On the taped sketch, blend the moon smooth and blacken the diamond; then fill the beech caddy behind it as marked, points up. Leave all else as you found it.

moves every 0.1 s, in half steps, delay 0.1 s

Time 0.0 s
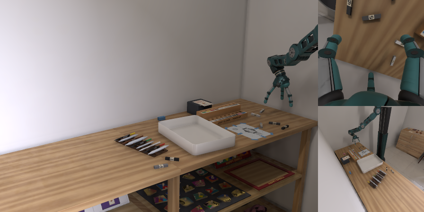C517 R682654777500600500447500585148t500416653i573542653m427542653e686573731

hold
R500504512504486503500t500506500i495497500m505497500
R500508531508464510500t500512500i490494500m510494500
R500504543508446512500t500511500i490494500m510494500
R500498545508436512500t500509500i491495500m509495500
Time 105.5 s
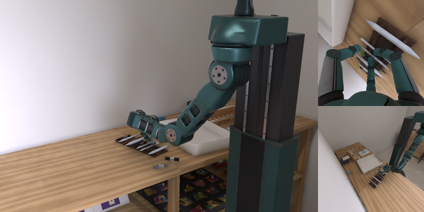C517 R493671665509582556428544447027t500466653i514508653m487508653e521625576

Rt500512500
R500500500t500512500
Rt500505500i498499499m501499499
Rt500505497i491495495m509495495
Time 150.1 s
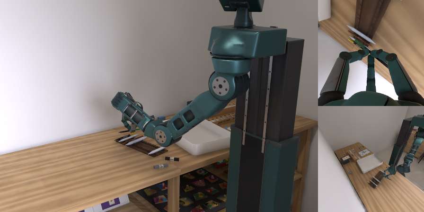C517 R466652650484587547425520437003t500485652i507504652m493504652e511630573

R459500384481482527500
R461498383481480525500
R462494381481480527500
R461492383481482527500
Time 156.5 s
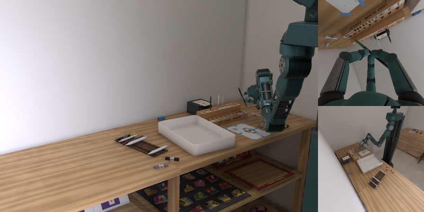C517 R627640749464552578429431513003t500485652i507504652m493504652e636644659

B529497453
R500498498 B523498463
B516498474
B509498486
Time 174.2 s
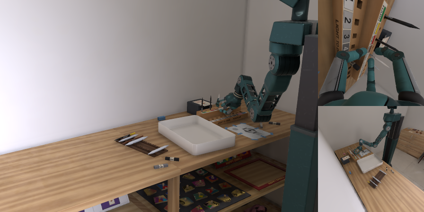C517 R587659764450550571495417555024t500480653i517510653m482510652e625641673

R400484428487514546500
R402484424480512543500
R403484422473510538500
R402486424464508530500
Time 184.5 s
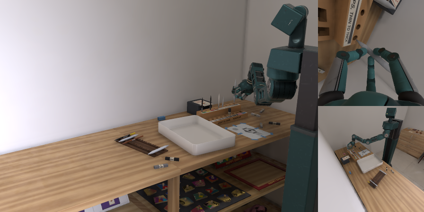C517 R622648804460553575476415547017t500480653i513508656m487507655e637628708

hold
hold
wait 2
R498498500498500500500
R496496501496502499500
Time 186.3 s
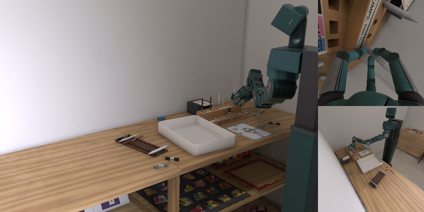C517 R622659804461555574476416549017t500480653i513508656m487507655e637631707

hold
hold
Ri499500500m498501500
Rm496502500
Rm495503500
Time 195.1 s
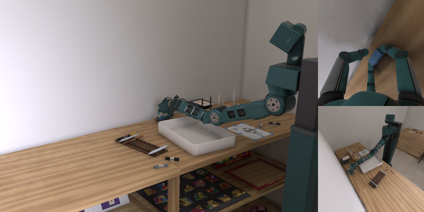C517 R504677779461570560537572441040t500484652i527516655m468518655e578646686

Ri493496498m502499500
Ri495498499
Ri496499499
Ri496499499
R500500500i496499499
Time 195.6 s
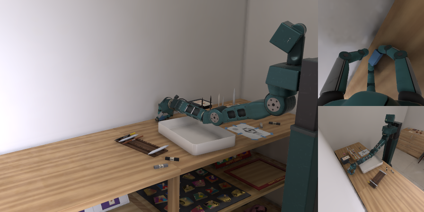C517 R504677779461570560537572441039t500484652i526515655m468519655e578646686

R500492500i496499499m503498499e500494500
R500478500e500480500
R500462500e500466500
R502450500e500460500
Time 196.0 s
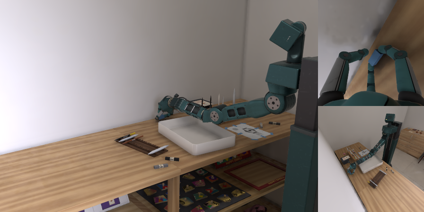C517 R503673779462570560538572441039t500484652i526515655m468519655e578642686

R502446500e502460500
R502452500e500460500
R500460500e500460500
R500460500e500460500
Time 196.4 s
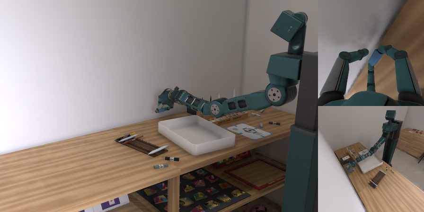C517 R504662779462570560538572441039t500484652i526515655m468519655e578633686

R500460500e500460500
R500460500e500460500
R500462498e500462500
R500468500e500460500
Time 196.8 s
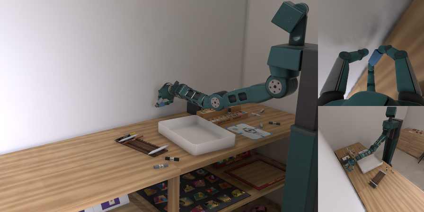C517 R504653779461570561538572441039t500484652i526515655m468519655e578624686

R500484500e500468500
hold
R500500500
hold
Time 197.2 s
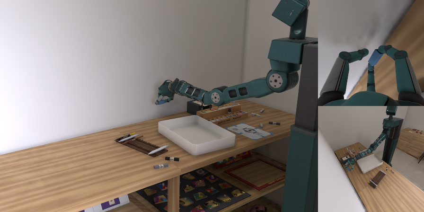C517 R504651779461570560538572441039t500484652i526515655m468519655e578620686

hold
R506496501500502500500
R529488508502512498500
R561478514502522498500
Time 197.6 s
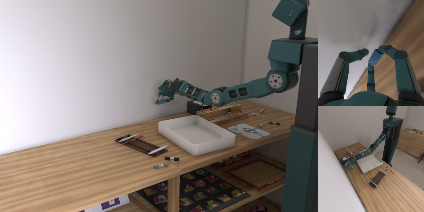C517 R506650780464569562536572440039t500484652i526515655m468519655e579623685

R591468515500532500500
R611460515500536500500
R619456515500536498500
R619456515498534498500
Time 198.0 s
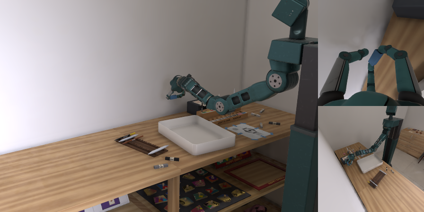C517 R529642783480569569520572434039t500484652i526515655m468519655e586633683

R620456513498534500500
R622458513498534500500
R622462511498534498500
R623466507500534498500
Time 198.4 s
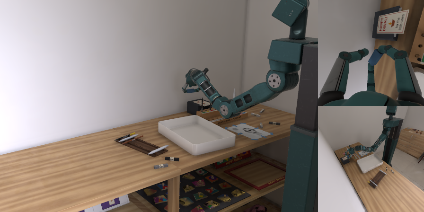C517 R556633785498570571503571430039t500484652i526515655m467519655e592637685

R626472500500534498500
R627480494498532500500
R626488489498532500500
R627496487498532498500
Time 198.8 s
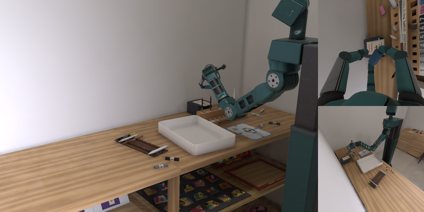C517 R584629784515571569486571431039t500484652i526515655m467519655e599640686

R627508485498532498500
R625516483498532498500
R623522485498532500500
R623528487498532500500
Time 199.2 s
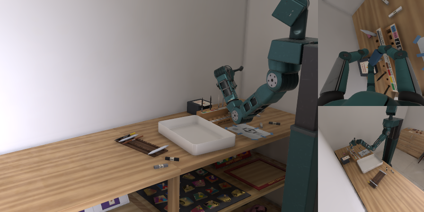C517 R612632780531571563471570435039t500484652i526515655m467519655e609646686

R620536488498532500500
R620542490500532500500
R618546490500530500500
R616548489502530498500
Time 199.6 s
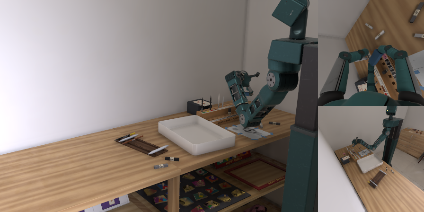C517 R639641777544572554456569443039t500484652i526515655m467519655e619650684

R614550487502530498500
R615552483502528498500
R614556481502526498500
R610560478502524498500
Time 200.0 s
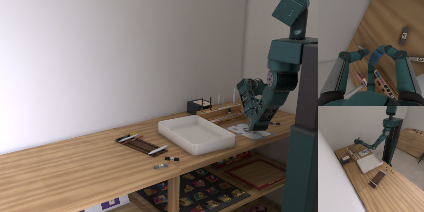C517 R665652773555571544446571455039t500484652i526515655m467519655e628654681

R605560473502524498500
R597562470502522498500
R581556473502516498500
R561548477500512498500
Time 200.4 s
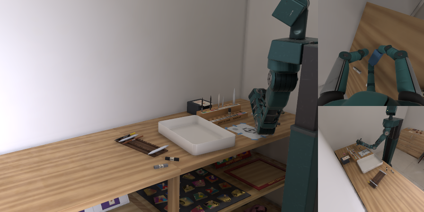C517 R686666767562570536440572465039t500484652i526515655m467519655e635657677

R536540484500508498500
R518536491500504500500
R507528497500502500500
R500520500
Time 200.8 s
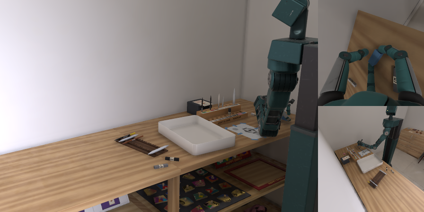C517 R691674765564569534439572468039t500484652i526515655m467519655e637658675

R498514500
R500508500
R500504500
hold
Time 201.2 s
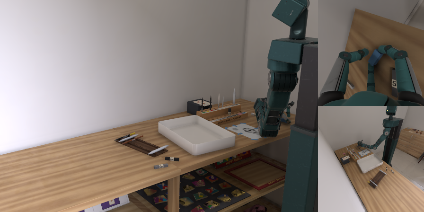C517 R691676765564569534439572468039t500484652i526515655m467519655e637658675

hold
Ri507504500m492504500
hold
R500500500i507504500m492505500
Ri506503499m497502499
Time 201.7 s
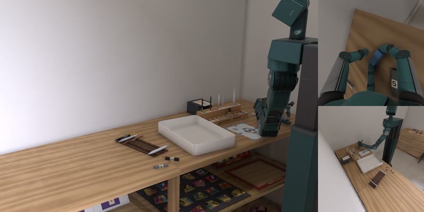C517 R691676765564569534439572468049t500484652i532519655m461523655e637658675

Rm500500498
Ri504502498
Ri504502498m501499499
hold
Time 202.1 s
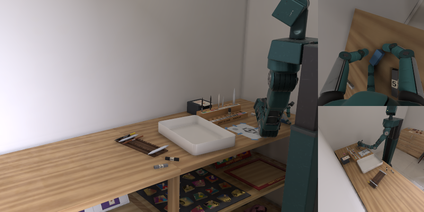C517 R691676765564569534439572468052t500484652i536521653m461522653e637658675

hold
hold
R502470498503504505500t500491500i497498500m503498500
R507444495510510512500i492495500m508496500
R516450491521524528500t500493500i489494500m511494500
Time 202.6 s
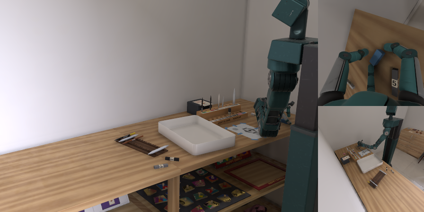C517 R692672765563570534436571471054t500480652i537521653m462522653e637657676

R525472486531538542500i489494500m511494500
R525482486536542548500i489494500m511493500
R521486488536544548500t500503499i497498499m503498499
R514486490536544548500t500508497i492495496m509495496
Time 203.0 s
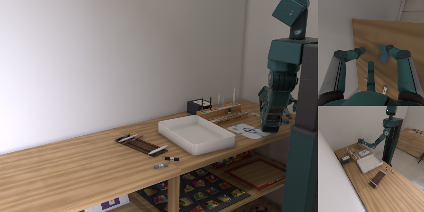C517 R696666762549579537414550506038t500476652i524514653m475514653e642653682

R511486494536544548500t500500499i499499500m502499499
R511488496536544546500t500503499i493496498m508496498
R511488498536544546500t500506498i489494496m511494496
R508490500536544548500t500510496i486492494m514492494
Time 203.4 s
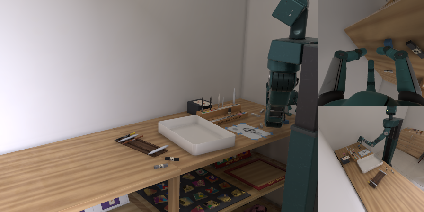C517 R698663761534582546411511545027t500480651i519511651m481511651e648648686

R507492503536544546500t500494502i504502502m496502502
R507498507536544546500i509505505m491505505
R508502510538544548500
R508508512538542548500
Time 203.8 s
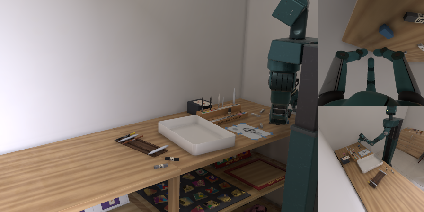C517 R699662762523577559435467568027t500477652i519511651m481511652e655645687

R508514512538542548500
R506518511536544548500
R504518511533544549500
R502514511531544551500
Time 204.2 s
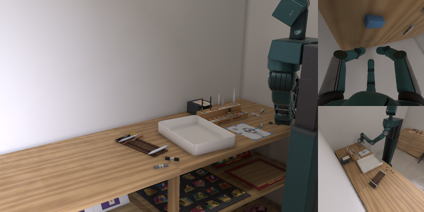C517 R701665765520566573477431569032t500476652i521512653m479512653e660647683

R501510506529544552500
R500506502522544555500
R498502500518546556500
R496496497513546558500
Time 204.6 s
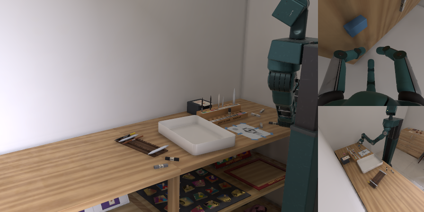C517 R701667767521559578529420553032t500476652i521512653m479512653e663647680

R493494495509544559500
R491490492505542560500
R492488490503542562500
R492488488499542561500
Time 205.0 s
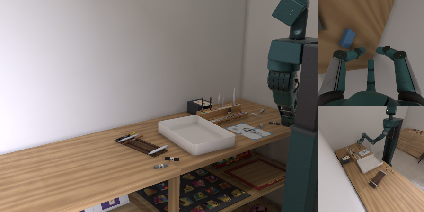C517 R699665765520563575575441530032t500476652i521512653m479512653e667647678

R492490488497542560500
R490496490497542560500
R490500490496542562500
R489502492494542562500
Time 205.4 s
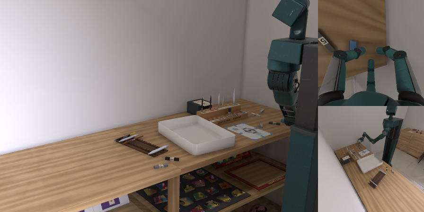C517 R697664763511572568598483502032t500476652i521512653m479512653e670646676

R491504494495542560500
R491506494494540562500
R491506494492540564500
R491504496492538564500
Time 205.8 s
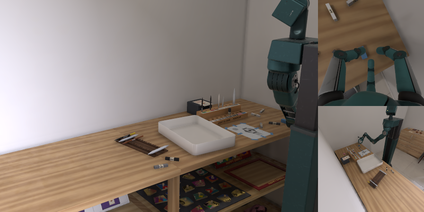C517 R695665761497577564592528471032t500476652i521512653m479512653e671648673

R488502498494536564500
R492500499494536564500
R492504499494532564500
R494512499495526556500
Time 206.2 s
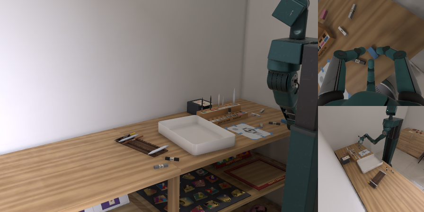C517 R692665761476574563557563447032t500476652i521512653m479512653e671651669

R498522498498520542500
R500530498499512524500
R500530500
R498520500
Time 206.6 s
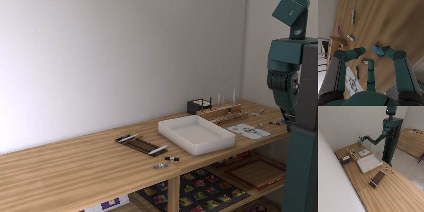C517 R691670761465567566531575441032t500476652i521512653m479512653e670653667

hold
hold
hold
hold
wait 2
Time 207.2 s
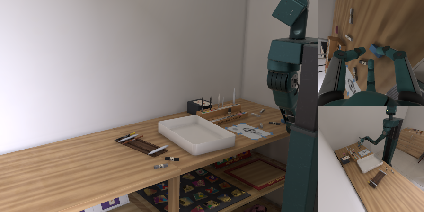C517 R691672761465567566532574441032t500476652i521512653m479512653e670653666

R501504504500492500500
R505508507500486500500
R503512505500488500500
R502518502
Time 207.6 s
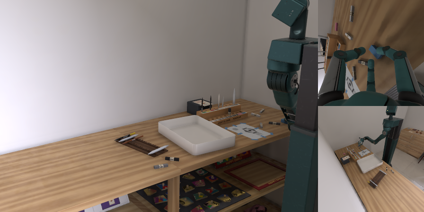C517 R691673762461567563536574444032t500476652i521512653m479512653e673650669

R500520500
R498518498
R498512498
hold
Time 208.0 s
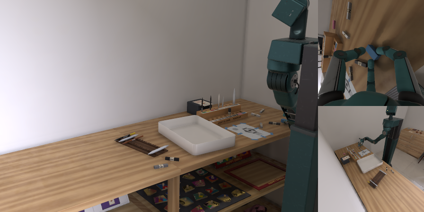C517 R691677762460567563536574444032t500476652i521512653m479512653e673650669

hold
hold
R500502500t500505500i495497500m505497500
R500504500
Rt500505500m505497500
